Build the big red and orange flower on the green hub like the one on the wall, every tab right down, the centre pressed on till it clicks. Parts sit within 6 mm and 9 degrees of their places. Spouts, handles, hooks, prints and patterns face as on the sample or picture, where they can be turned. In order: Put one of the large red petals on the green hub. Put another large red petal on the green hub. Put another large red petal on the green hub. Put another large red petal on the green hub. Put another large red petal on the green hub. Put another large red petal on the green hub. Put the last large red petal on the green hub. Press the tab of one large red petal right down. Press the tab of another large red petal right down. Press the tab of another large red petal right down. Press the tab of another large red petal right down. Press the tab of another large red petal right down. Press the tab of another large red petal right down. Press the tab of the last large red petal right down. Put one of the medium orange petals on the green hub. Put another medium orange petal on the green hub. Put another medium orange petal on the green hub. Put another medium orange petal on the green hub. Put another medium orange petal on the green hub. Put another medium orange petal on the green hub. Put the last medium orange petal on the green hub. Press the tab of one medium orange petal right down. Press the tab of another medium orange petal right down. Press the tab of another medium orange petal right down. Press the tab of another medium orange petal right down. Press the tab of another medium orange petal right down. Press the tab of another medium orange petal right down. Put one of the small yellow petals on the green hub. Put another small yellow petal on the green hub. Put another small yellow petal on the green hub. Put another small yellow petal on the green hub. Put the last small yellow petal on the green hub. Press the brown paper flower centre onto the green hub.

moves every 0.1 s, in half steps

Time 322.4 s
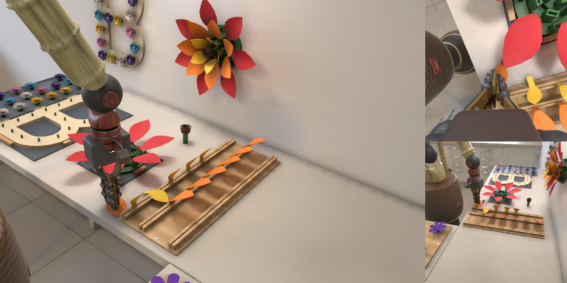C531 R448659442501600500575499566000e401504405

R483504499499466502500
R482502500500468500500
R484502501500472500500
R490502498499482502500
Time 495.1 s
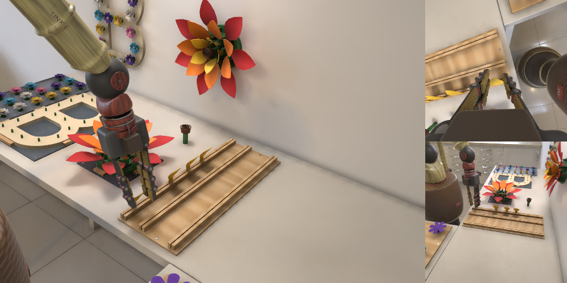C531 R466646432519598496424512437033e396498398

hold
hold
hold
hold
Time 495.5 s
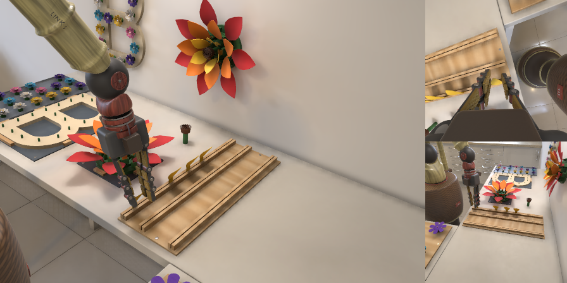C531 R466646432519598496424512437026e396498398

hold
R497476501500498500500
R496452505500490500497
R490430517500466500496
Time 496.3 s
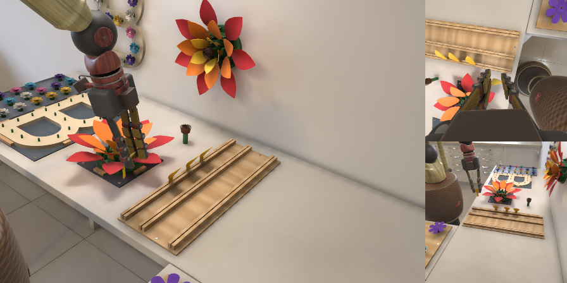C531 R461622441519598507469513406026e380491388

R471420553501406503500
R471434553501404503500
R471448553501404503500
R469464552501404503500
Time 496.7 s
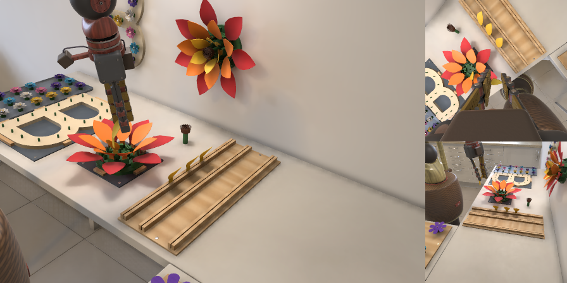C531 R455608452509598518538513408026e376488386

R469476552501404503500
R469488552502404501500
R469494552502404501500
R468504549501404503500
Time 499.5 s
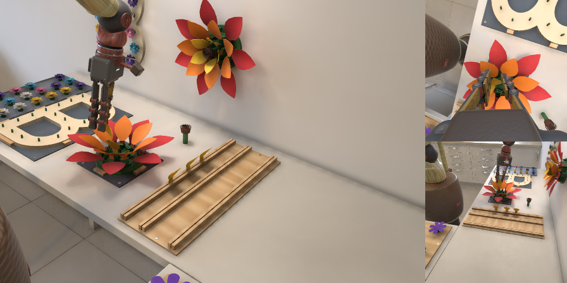C531 R432633492483598487524517596026e400503428

R501504494504496506500
R501506494504498506500
R499506497
R499506497
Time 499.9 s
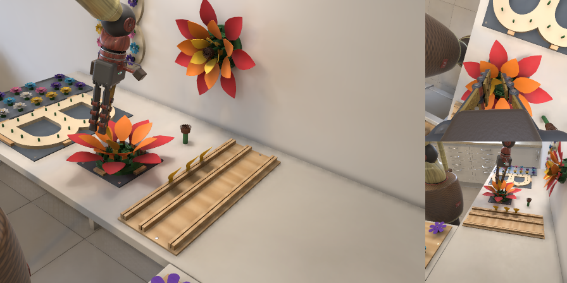C531 R432635491480597489522516596026e401504428

R499504497
R499502497
R499502497
R499504497501500498500
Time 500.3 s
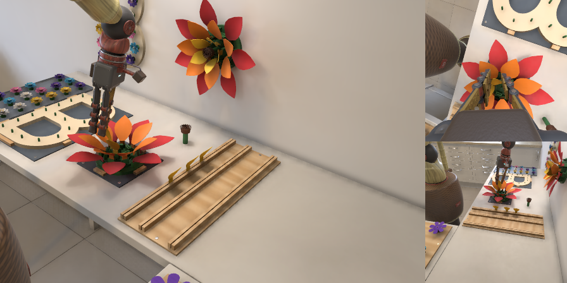C531 R432636491480597489522516596026e401505428

R499504497
R497506496500500496500
R497506496
hold
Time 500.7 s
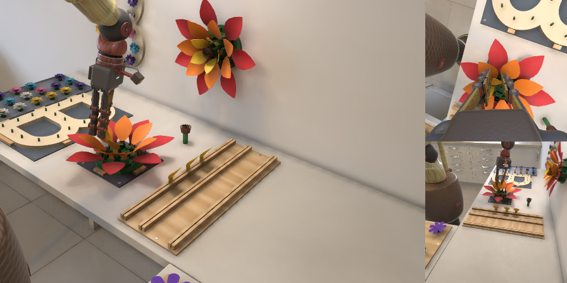C531 R431638491482598489522515596026e401505429

hold
hold
hold
hold
R503500499498502504500
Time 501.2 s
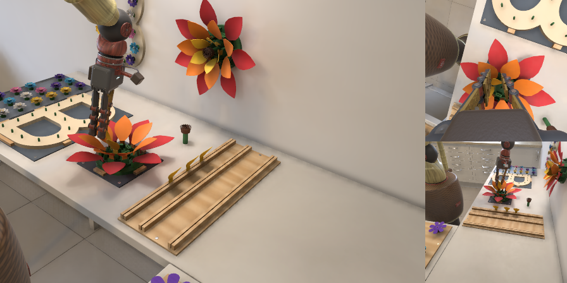C531 R431638491482598488522516596026e401505429

R504502502497506507500
R502504501
R501508498
R500508496
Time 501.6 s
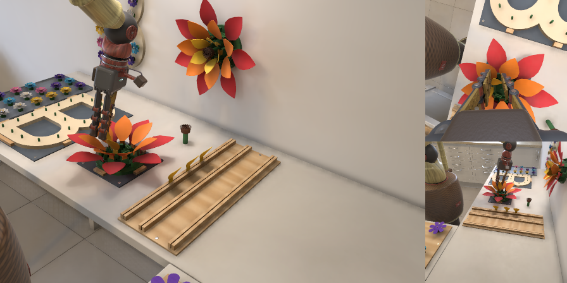C531 R432640492479597487524518595026e403507431

R498508495
R499508497
R499508497
hold
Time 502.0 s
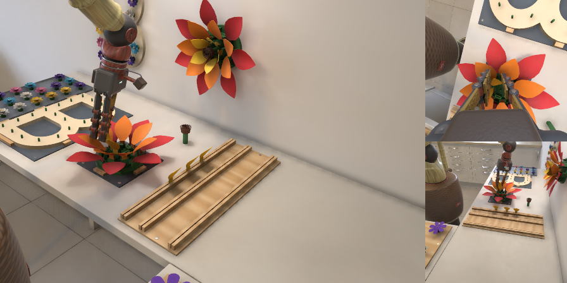C531 R432641492479597488524517596026e403507431

hold
hold
hold
hold
R500500496498500499515
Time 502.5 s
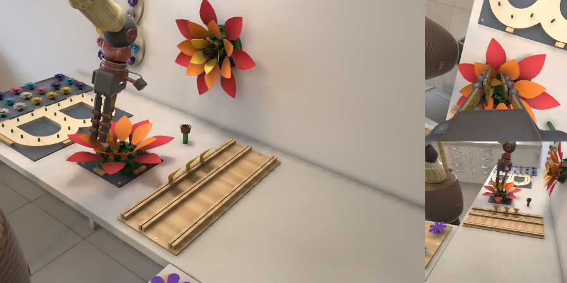C531 R432641492479597488524517596026e403507431

hold
R500498496500500500500
hold
hold
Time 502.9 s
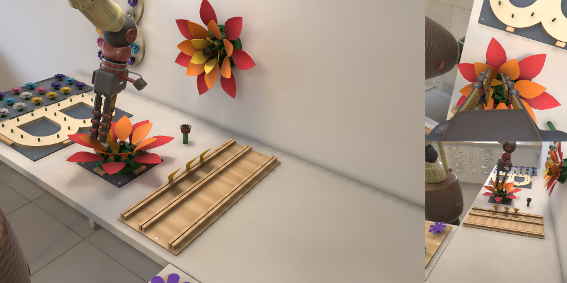C531 R432642492479597487524518595027e403508431

R499498497
hold
hold
R499496497
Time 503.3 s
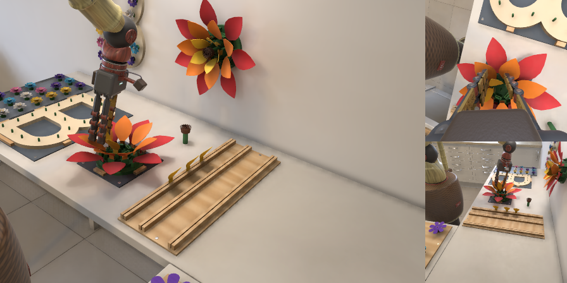C531 R432642492479597487524518595041e403508432

hold
hold
R505476498500504500500
R514456498500514500500
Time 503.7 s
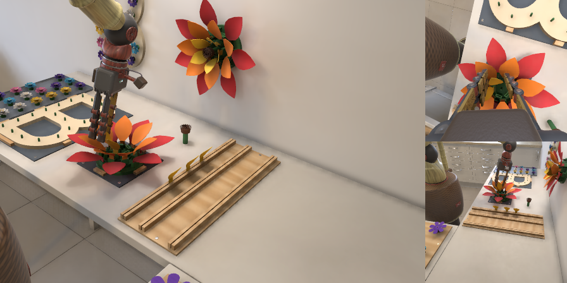C531 R433639492479597487526518595041e403507431

R527452489503544499500
R536460475503576499500
R542466467500594500500
R547468467500598500500
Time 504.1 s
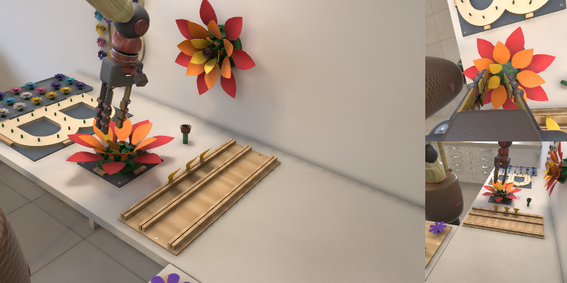C531 R441631487476597502574517565041e403502422

R546474469501600498500
R544478468501600498500
R544482468498600499500
R547486467498600499500
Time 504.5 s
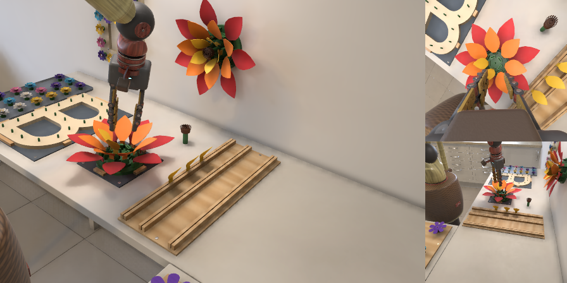C531 R451627481485597517599516495041e401497411

R547490467499600497500
R547492467499600497500
R545496466498598499500
R545498466498598499500
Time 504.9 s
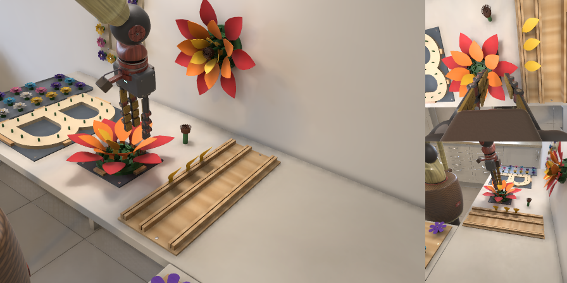C531 R461626474501598522569515429041e398494405

R545502466500598500500
R545504466500596500500e504502500
R542508467497596501500e510506507
R542510467497596501500e516510514
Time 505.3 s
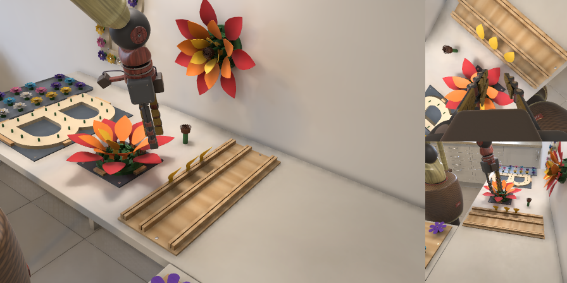C531 R471628467514598515503514401041e398494404

R542514467498596499500e523512517
R542518467498596499500e529516523
R539518470499588502500
R533518472499576502500
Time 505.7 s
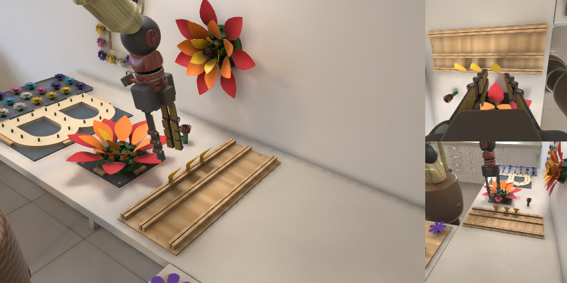C531 R479632461519598503445513417041e403497408

R526520477500554500500
R516524485498532499500
R508516493498516499500
R502506496501506498500
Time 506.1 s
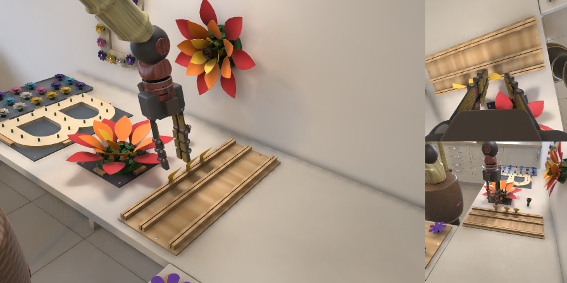C531 R483637458518598497423512437041e408500411

R501498498501502498500
hold
hold
hold
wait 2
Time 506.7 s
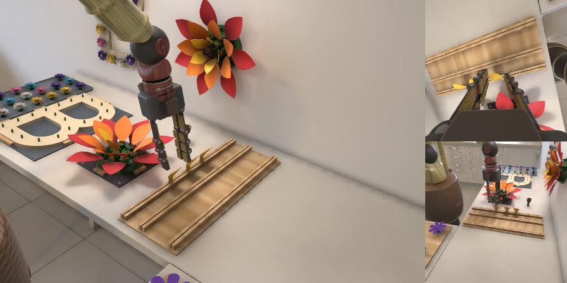C531 R483637458519598497423513437041e408500411

hold
hold
R504510497
R505522498
R507528499
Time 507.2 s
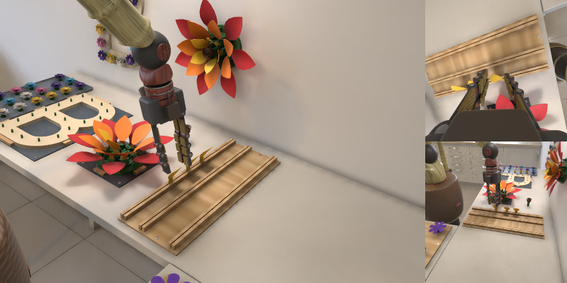C531 R484640458519598497423513437041e410501412

R507528499
R506524496
R503518495
R502508496
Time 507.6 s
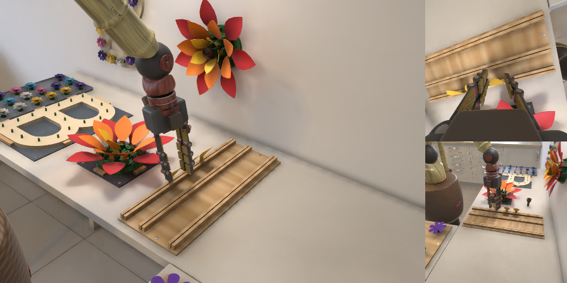C531 R485646458519598497423513437041e413504414

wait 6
R499498497500500500484
hold
hold
hold
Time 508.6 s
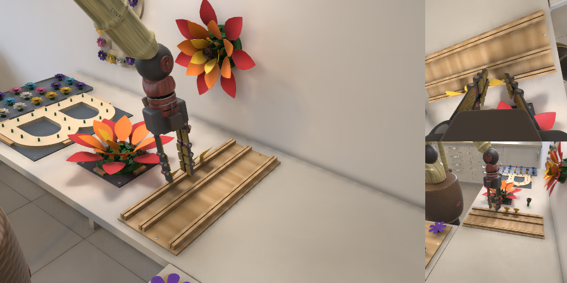C531 R486646458519598497423513437041e413505414

hold
hold
hold
hold
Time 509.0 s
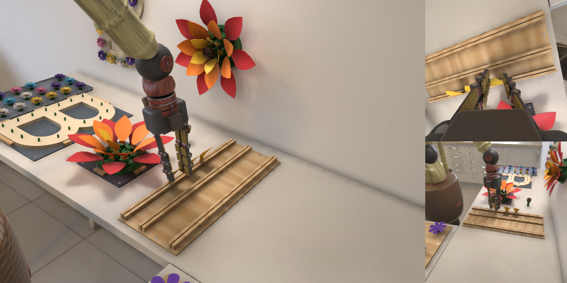C531 R486646458519598497423513437031e413505414

hold
hold
hold
hold
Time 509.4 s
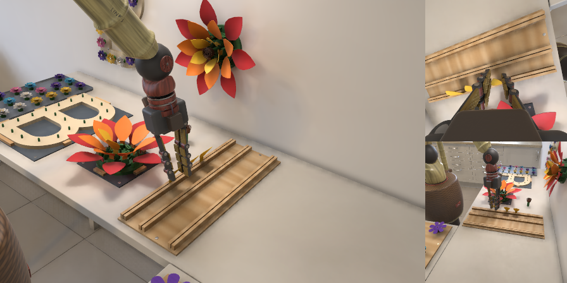C531 R486646458519598497423513437026e413505414

R498476499500498500500
R495454502500494500500
R486430511500478500500
R475420521500460500500
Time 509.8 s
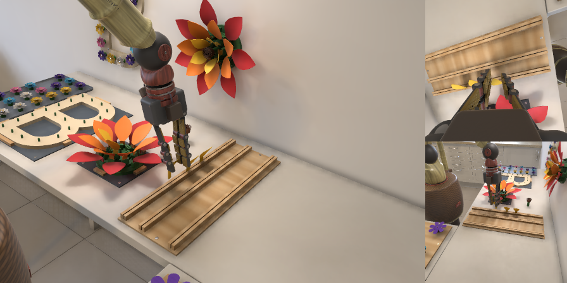C531 R484638459519598498428513432025e409501411

R464420538502438501500
R453434548502422501500
R448454553502412501500
R446474554499408502500
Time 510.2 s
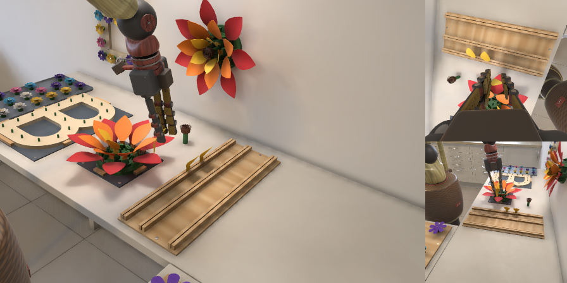C531 R475624469517598509474514404025e399494406

R446486554501406503500
R443494555501406503500
R444498553502406501500
R443498555501406503500
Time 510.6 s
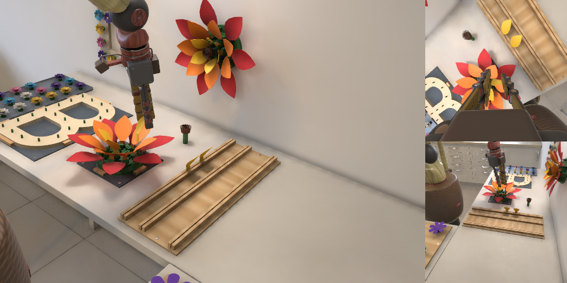C531 R464622480508598517534513407025e397494408

R443500555501406503500
R444504553503406504500
R445510551501408503500
R446516548501414503500
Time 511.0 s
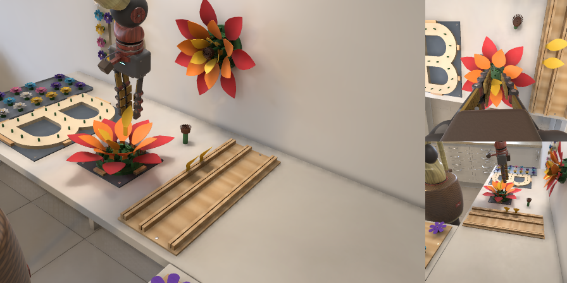C531 R451623493492598517590515459025e400496415

R452526541500424504500
R462534533501438503500
R477534520502460501500
R487528509502480501500
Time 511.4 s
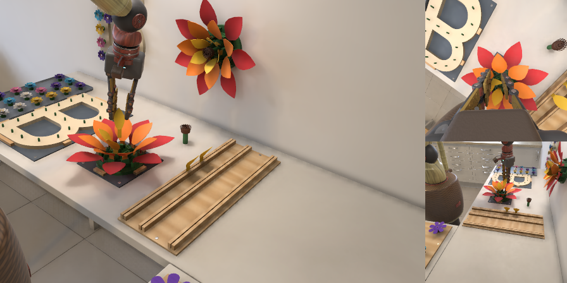C531 R442631501484598511599516503025e403501424

R494514499502492501500
hold
R499498497500500500500
R501498498
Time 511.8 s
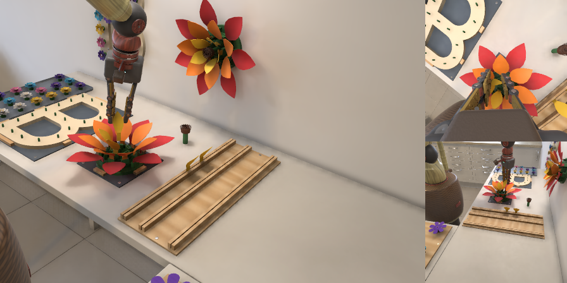C531 R441633501483598511598517507025e404503425

hold
hold
hold
hold
hold
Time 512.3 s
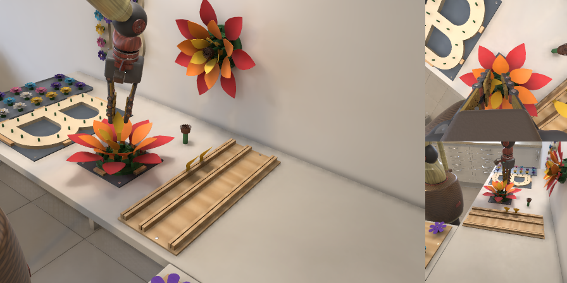C531 R442633502483598511598517507025e404503425

hold
R497500496506498501500
R498502495513498502500
R499504493
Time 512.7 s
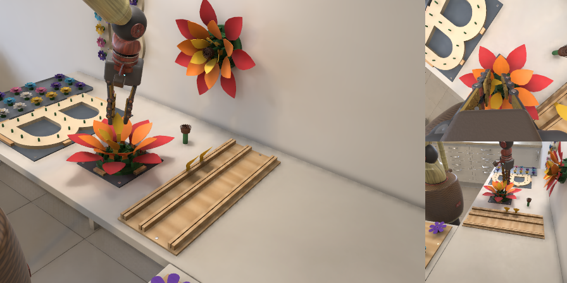C531 R441634501482597516598517509025e404502424

R500504496
R498506499
R498504499
R499502497
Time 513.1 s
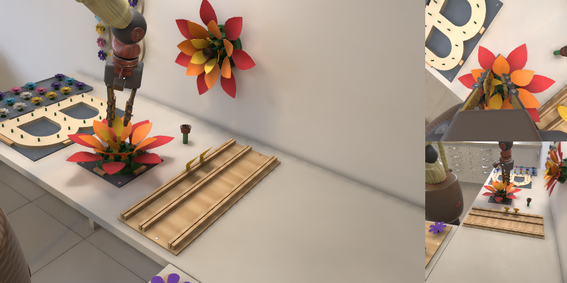C531 R441636501482597516598517509025e404503424

R500502496
R501504498
R500504500498498499500
R498506499
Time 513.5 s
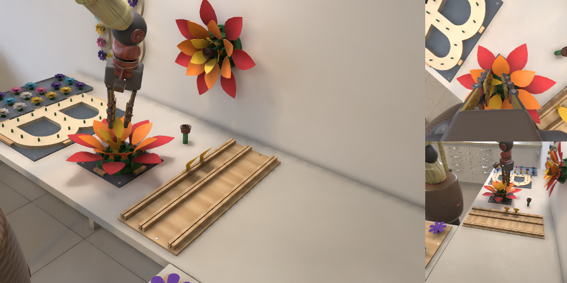C531 R441637502482597515598517510025e405504425

R498506499496500498500
R499504497
hold
hold
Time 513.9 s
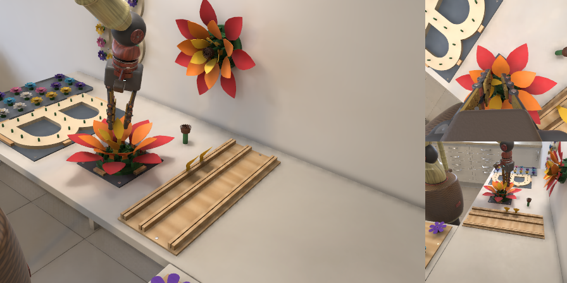C531 R441638502483598514598516509025e405504426

hold
hold
R502500496504506502500
R504500495505510504500
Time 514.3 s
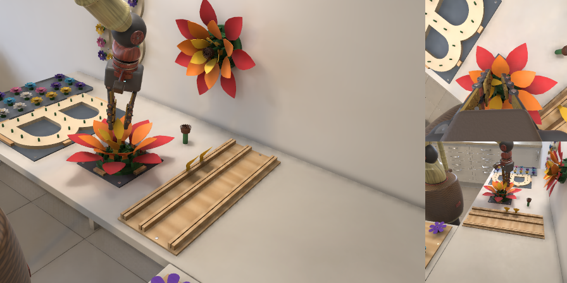C531 R442638502482597516598517506025e405504426

R503502495
R499506497
R499510497
R499510497
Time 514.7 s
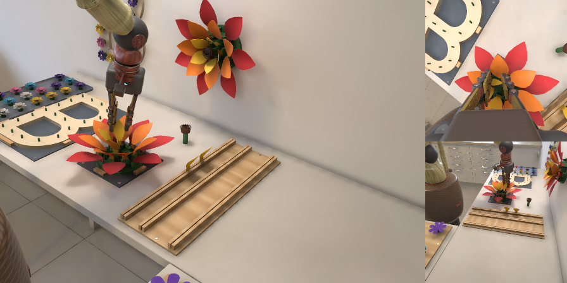C531 R442640502481597516598518505025e406505426

R499508497
R497508496
hold
hold
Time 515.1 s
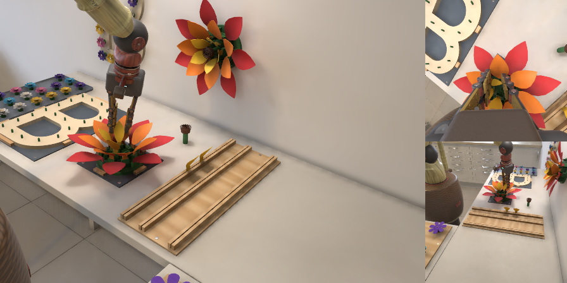C531 R442641502482597516598518505025e406505427

R500502496
hold
hold
hold
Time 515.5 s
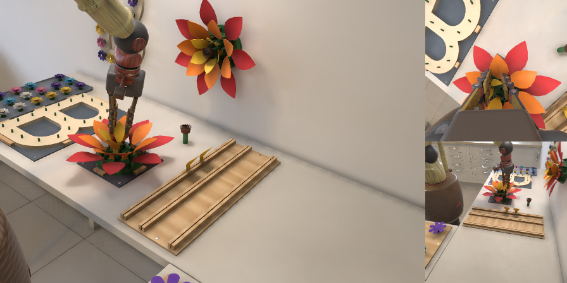C531 R442641502481597516598518505025e406506427

R497498496500500500515
hold
hold
hold
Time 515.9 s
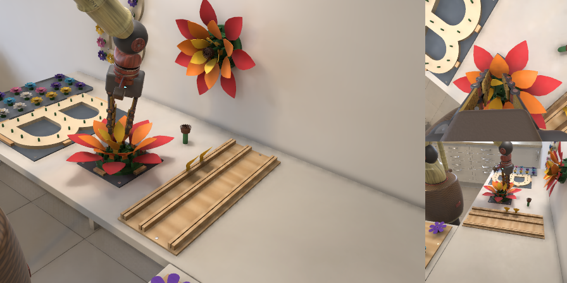C531 R442642501481597516598518505033e406506427

R501496498
hold
hold
hold
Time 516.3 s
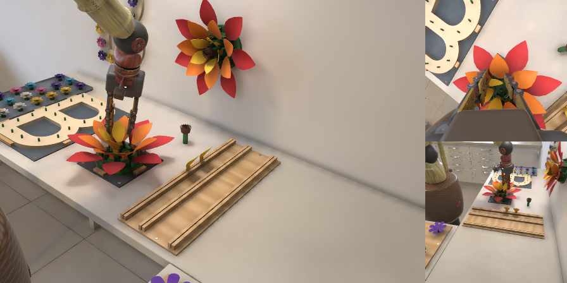C531 R442642502481597516598518505040e406506427

R503478493
R507458486500506500500
R507448457501528498500
R508452431498552499500
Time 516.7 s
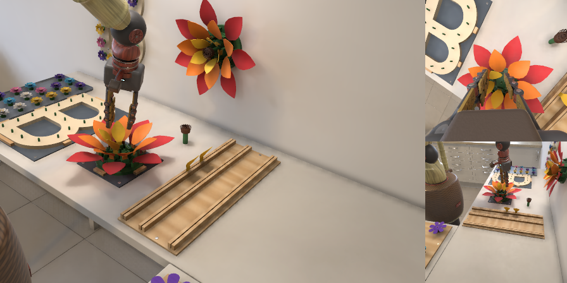C531 R443635498484597518598517496040e403501421

R523460424498572499500
R538474434498586499500
R552486447498590499500
R559492455498592499500
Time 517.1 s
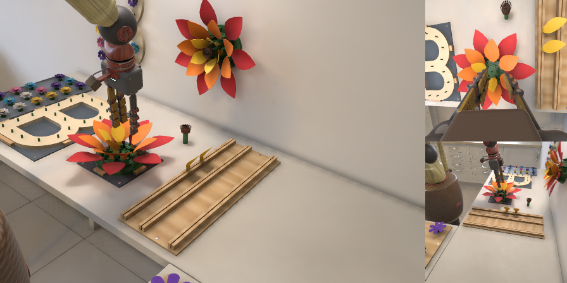C531 R450629483497597523579517440040e397495409

R562494458497592501500
R564496459497592501500
R565498462497592501500
R567498465498592499500
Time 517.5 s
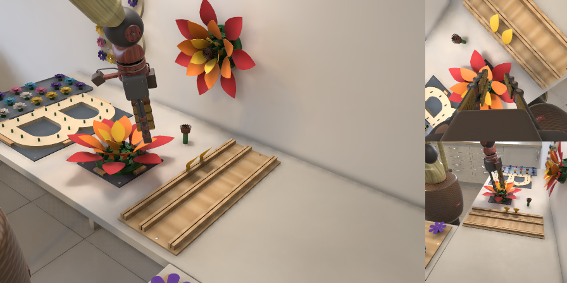C531 R466629474512598517513516402040e398494407

R568500468498592499500
R571502472497592501500
R577508483497590501500
R581512496497584501500
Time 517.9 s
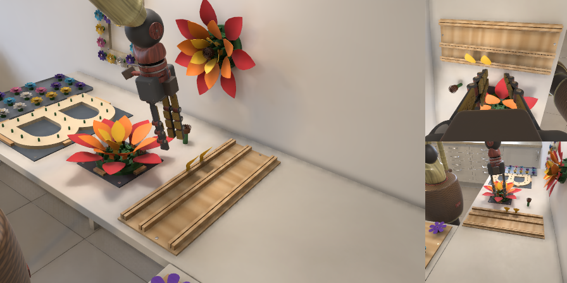C531 R482630470519598504448513416040e405497411

R574518508498566499500
R561522516498548499500
R541524513500530500500
R522522504501514498500
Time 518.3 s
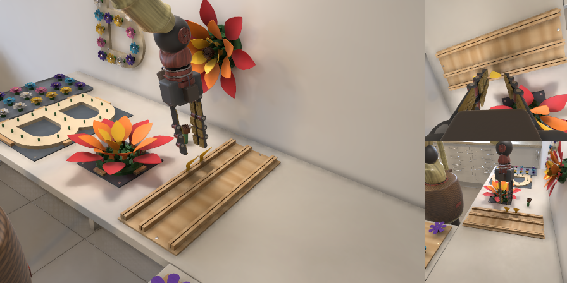C531 R493636473518598497424512437040e416504420

R507514499
hold
R500498500
R501498498500500500500
